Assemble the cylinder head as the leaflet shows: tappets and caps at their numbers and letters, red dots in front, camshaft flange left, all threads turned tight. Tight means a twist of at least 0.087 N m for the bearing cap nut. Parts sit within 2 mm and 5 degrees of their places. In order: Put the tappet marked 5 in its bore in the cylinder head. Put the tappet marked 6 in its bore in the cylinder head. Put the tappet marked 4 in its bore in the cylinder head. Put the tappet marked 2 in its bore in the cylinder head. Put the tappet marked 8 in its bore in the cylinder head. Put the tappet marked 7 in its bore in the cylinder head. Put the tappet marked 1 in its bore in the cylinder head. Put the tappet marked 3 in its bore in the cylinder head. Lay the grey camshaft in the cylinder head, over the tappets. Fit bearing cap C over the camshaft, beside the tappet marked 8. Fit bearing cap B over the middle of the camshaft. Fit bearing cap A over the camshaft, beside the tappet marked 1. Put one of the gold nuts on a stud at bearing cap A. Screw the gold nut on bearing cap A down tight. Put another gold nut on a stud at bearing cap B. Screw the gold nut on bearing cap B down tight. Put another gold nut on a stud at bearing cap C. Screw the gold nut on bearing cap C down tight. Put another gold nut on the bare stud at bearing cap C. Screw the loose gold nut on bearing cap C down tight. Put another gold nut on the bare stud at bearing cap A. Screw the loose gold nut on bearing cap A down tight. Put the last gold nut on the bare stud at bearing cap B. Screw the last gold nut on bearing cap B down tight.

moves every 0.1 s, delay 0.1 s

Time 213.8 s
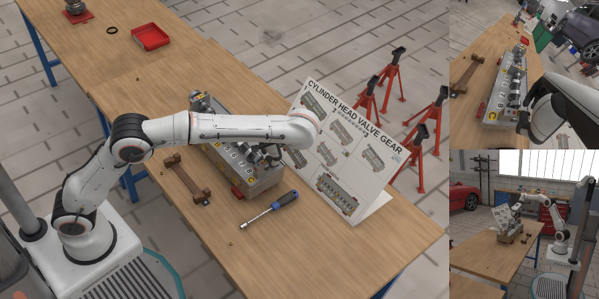C549 R534751456501600500473500596002t524549655i526584656m509561606r486557594l470555585e445684416

R530500505t501500500
R521501516t499500500
R503502518
R479500508
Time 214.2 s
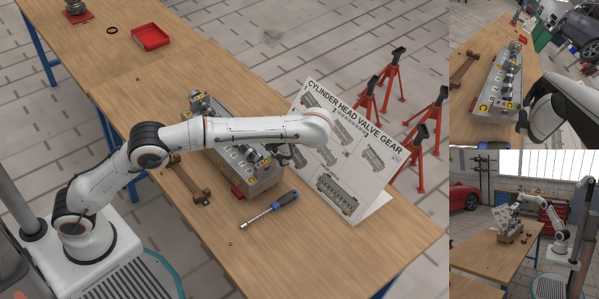C549 R543751460500600500473500596001t525550655i526584656m509561606r486557594l470555585e454692417

R467498494
R476497484t505501500
R492498481t514505499
R517499492
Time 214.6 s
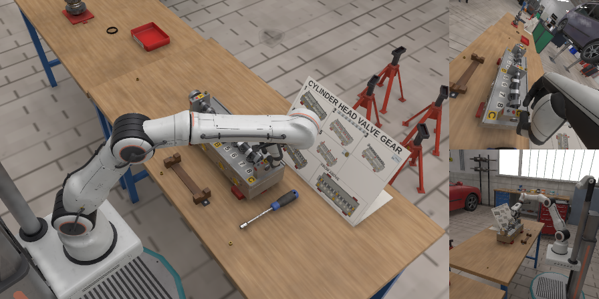C549 R534751456501600500473500596002t523549655i526584656m509561606r486557594l470555585e446684416

R531500504t501500500
R523501509
R509502508t499499500
R498500505
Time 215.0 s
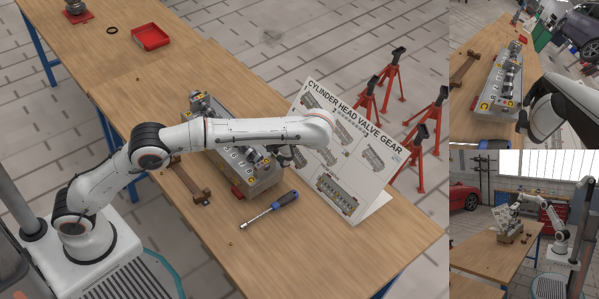C549 R543751458499600500473500596001t525550655i526584656m509561606r486557594l470555585e455692416

hold
hold
hold
R497499507
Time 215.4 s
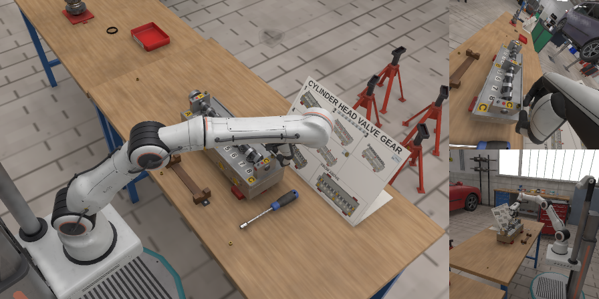C549 R543751458500600500473500596002t524549654i526584656m509561606r486557594l470555585e455692417

R493499511
R479499505
R468499493
R475498486
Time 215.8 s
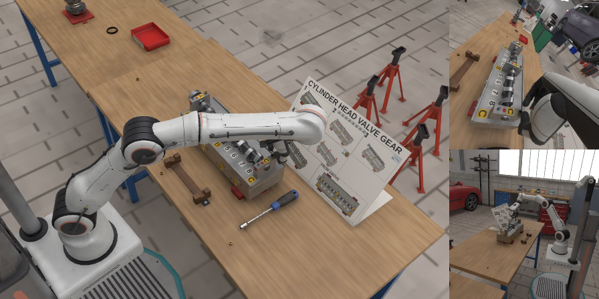C549 R538751461501600500472500596003t514548654i526584656m509561606r486557594l470555585e451688418

R491499483t513502500
R510499490t520502500
R523499498t521499501
R518500510t517500500
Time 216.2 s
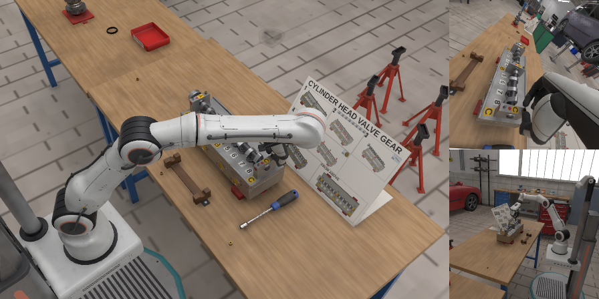C549 R539751458500600500472500596000t521551654i526584656m509561606r486557594l470555585e449687416

R502502514t503499500
R480500506t498499500
R467498495t496501500
R474499488t504504500
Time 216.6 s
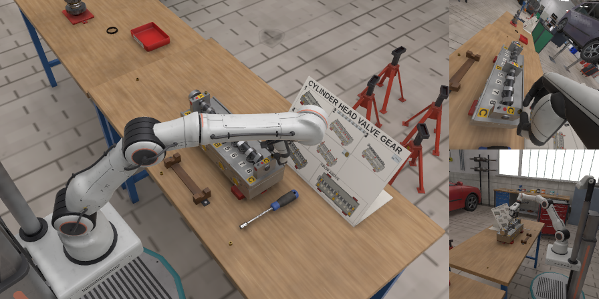C549 R538751460501600500472500596006t517545655i526584656m509561606r486557594l470555585e451689417

R493499488t507507499
R518499496t502502499
R531500505
R520502512t499499500
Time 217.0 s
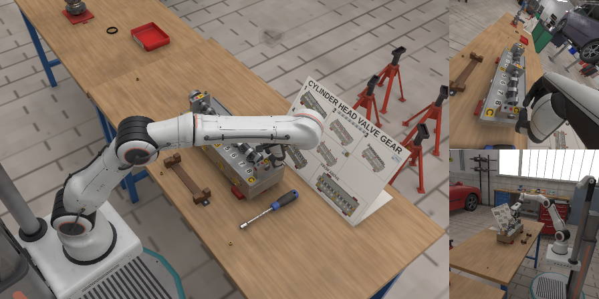C549 R539751457500600501473500596001t525550654i526584656m509561606r486557594l470555585e448686416

R501501514
R479498505
R468498493
R476498486t506501500
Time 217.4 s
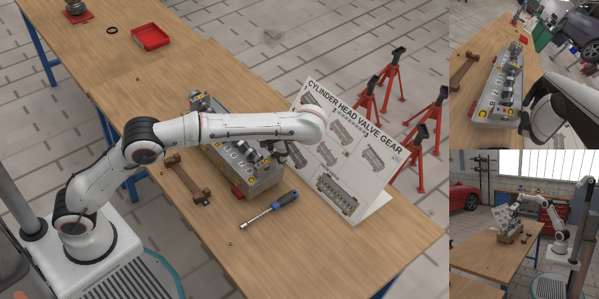C549 R538751461501600500472500596002t514549654i526584656m509561606r486557594l470555585e451689418

R490499483t513502500
R510500490t519501500
R523499498t521499501
R519499504t517500499
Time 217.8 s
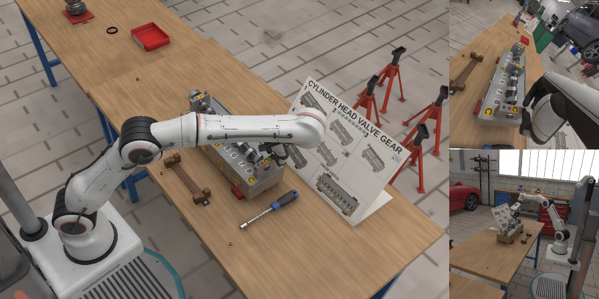C549 R539751458500600500472500596001t521551654i526584656m509561606r486557594l470555585e450687416

Rt504499500
Rt498499500
hold
R499500501t497499501
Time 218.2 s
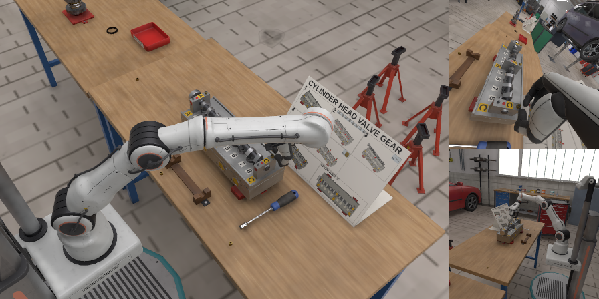C549 R543751458500600500473500596001t526550654i526584656m509561606r486557594l470555585e454692417

R498500506
R493499510
R479498504
R468498494
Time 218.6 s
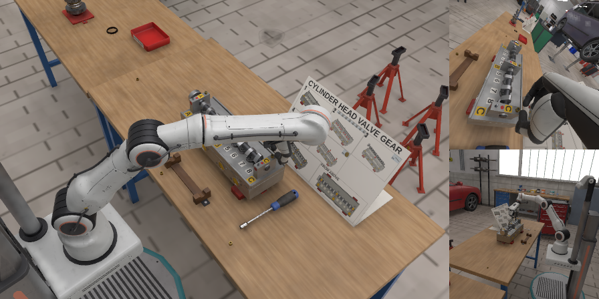C549 R541752461500600500473500596002t523549655i526584656m509561606r486557594l470555585e454691418

R475498486t506501500
R490499483t515502500
R510499490t524502500
R523499498
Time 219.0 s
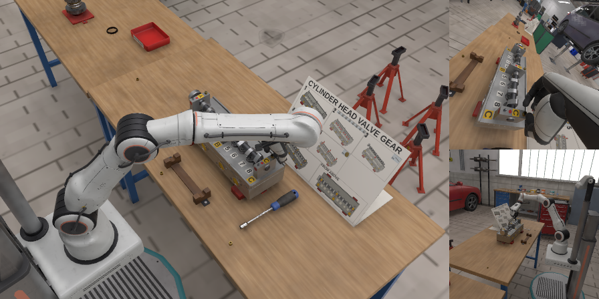C549 R537751458501600500471500596000t510551654i526584656m509561606r486557594l470555585e447685416

R518500510t512501499
R502502515t500499500
R480499506t496499500
R467499495t495503499
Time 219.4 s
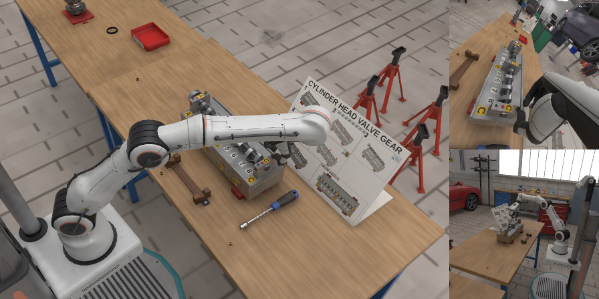C549 R541751461500600500473500596006t527546656i526584656m509561606r486557594l470555585e454691418

R476499489t500506498
R496499488t501507498
R519499495t500501500
R530500505
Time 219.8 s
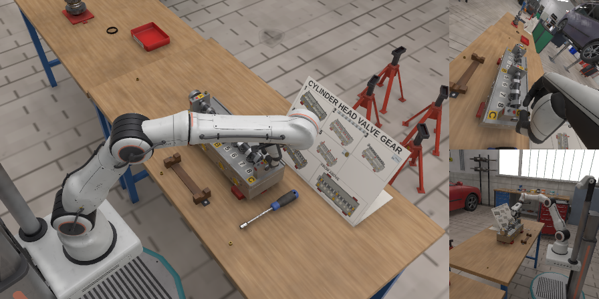C549 R535751457501600501473500596000t524551654i526584656m509561606r486557594l470555585e445684416

R520501513
R501500514
R479499505
R468498493
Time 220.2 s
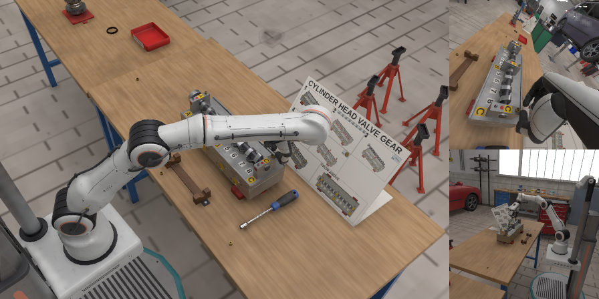C549 R541752461500600500473500596001t523550655i526584656m509561606r486557594l470555585e454691418

R476498486t506501500
R490500484t513502500
R510500490t519501500
R522499497t521498501
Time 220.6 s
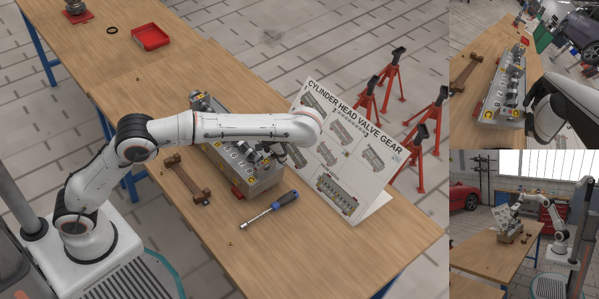C549 R537751459501600501471500596000t507554653i526584656m509561606r486557594l470555585e447685416

R514500502t518499500
R498503502t504499500
R491502500t499499500
R493500499t495499501
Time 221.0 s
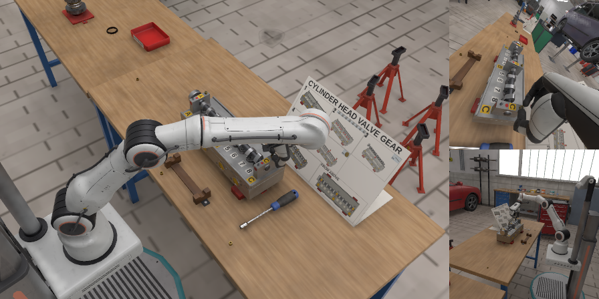C549 R540752458500600500473500596001t529550654i526583656m509561606r486557594l470555585e452690416

R496500499
hold
Rt499500500
Rt499503500i500498500
Rt499505500i500496500
Rt500500501
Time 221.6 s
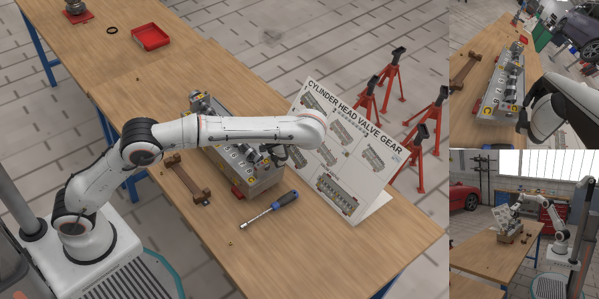C549 R539752458500600500473500596001t524550654i526583656m509561606r486557594l470555585e450688416

Rt500499500i500495501
Ri500495500
Rt500503498i500498499m500501499
Rt501510496i501494496m500500496r500500497l501501497
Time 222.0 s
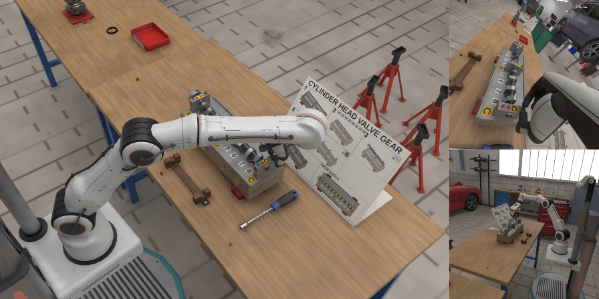C549 R539752458500600501473499596000t524549655i526579657m509561606r486557594l470555585e451688416

Rt502516493i502489493m500499495r500500496l501501496
Rt502516492i503487492m500500495r500500496
Rt502515493i503487493m500500495r500500496l501501496
Rm500500495r500500496
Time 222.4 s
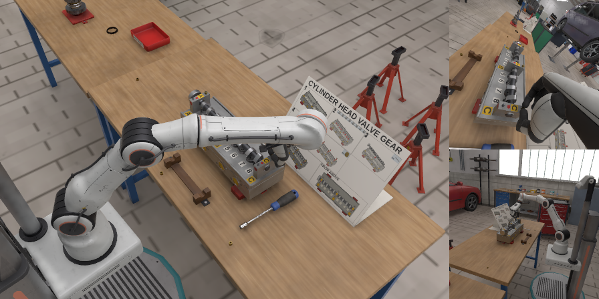C549 R539752458500600500473500596000t525553654i526578655m509561601r486557590l470556581e451688416

Rm500500496r500500496l501501497
Ri501487493m500500496r499501496l500501497
Rm500500496r499501496l500500497
Rm500500496r500501496l500500497
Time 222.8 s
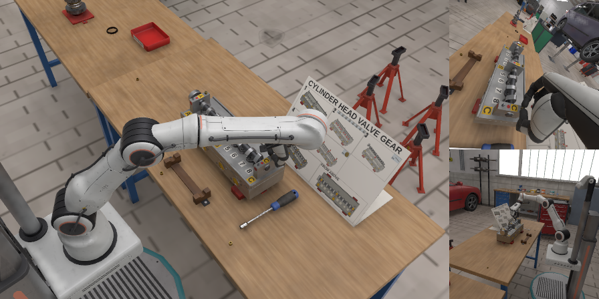C549 R539752458500600500473500596000t525553654i528578656m509562595r486557586l470557577e451688416

R498500501500501500500m500501496r500501496l500501497
R499500500500508500500
R499500500500515500500
R498500500500517500500m500502499r499502499l500501499
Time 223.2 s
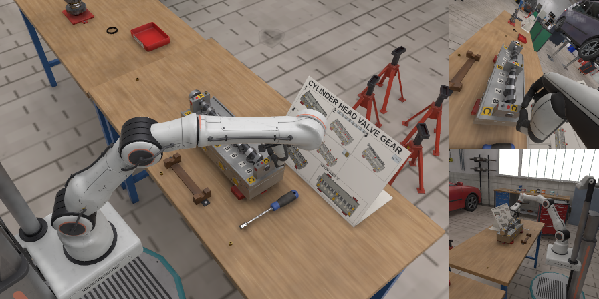C549 R539752458500600500478499598000t524553654i527578656m509562590r486559581l469559573e449687416

R498501500500518499500
R498501500500519499500
R498501500500519499500
R499501500500518499500
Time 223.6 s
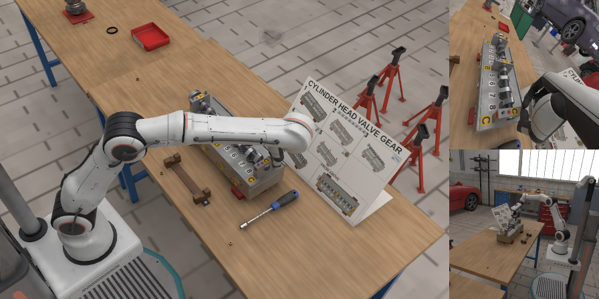C549 R539752458499600500505500600000t522553654i527578656m509564589r485560580l469560573e441681415

R499501500500518499500
R498501500499518499500
R498501500499519499500t506515493r500501499
R498501500500518499500
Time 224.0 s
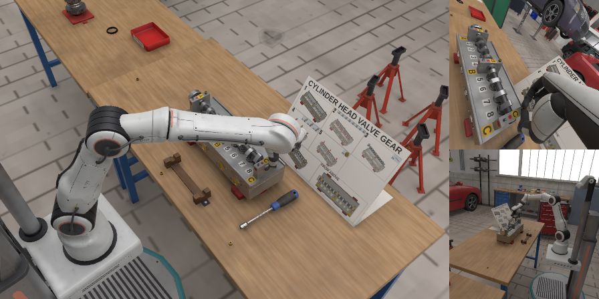C549 R539752457499600500532500595000t521553654i527578656m509564589r485560580l469560573e432676414

R498501500500518499500
R498501500500518499500
R497501500500518499500
R496501501499518499500t508515493
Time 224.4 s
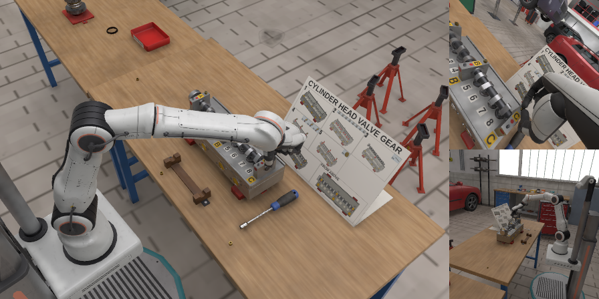C549 R540752457499600501557500582000t521553654i527578655m509564589r486561580l469560572e424672414

R496501501499518499500
R496501501500518500500
R496501501500518500500
R497501501499518499500
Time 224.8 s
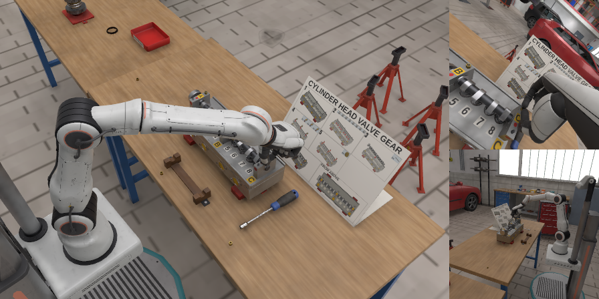C549 R539752456499600501577500563000t522553654i527578656m509564589r486561580l469560572e417670414

R497502501499517499500
R497502502499511500500
hold
hold
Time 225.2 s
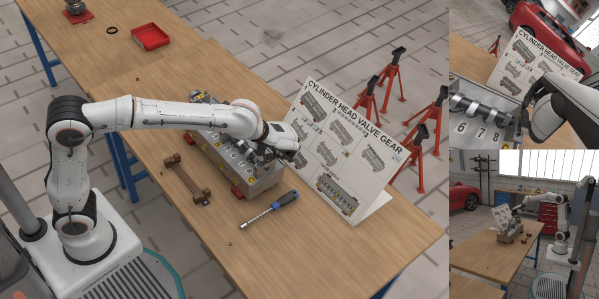C549 R539752456500600501590500544000t522553654i527578656m509564589r486561580l469560572e412669415

R498502501
Rt506511495i501490494
R498501501t502504498i500496498
Rt500499500i500501500
R498500501t500498500
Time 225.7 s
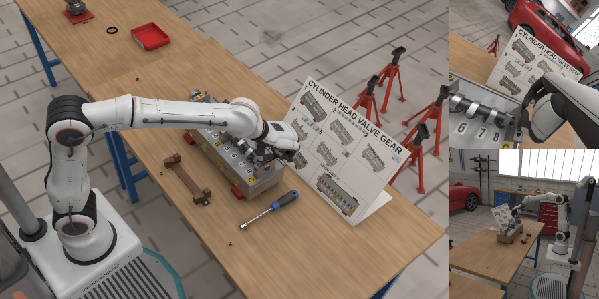C549 R539752456500600500590500544000t522553654i527579656m509564589r486561580l469560572e412669415

Rt500498500i500502500
R499498500t501497500i500503500
R499495499t501495500i500507500m500499502r500499502l500499502
R498488498t502495500i499506500m500499508r500496505l500500504
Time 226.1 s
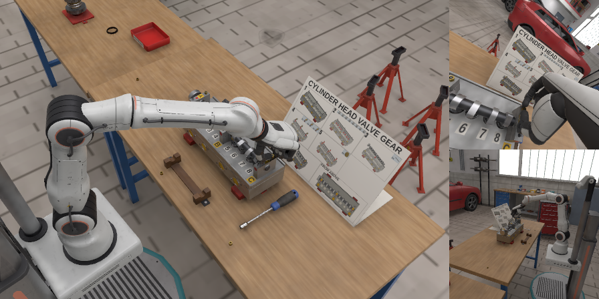C549 R539751457499600500590500544001t522550654i527581656m509564589r486561580l469560572e412669415

R496482494500501499500t501498501m500497511r500497509l500498505
R490483482500503499500t501500501i498501500m500498511r500499506l501497508
R482490470500504500500m499499508r500500504
R477502462500506501500t501500500r500500503l501500504
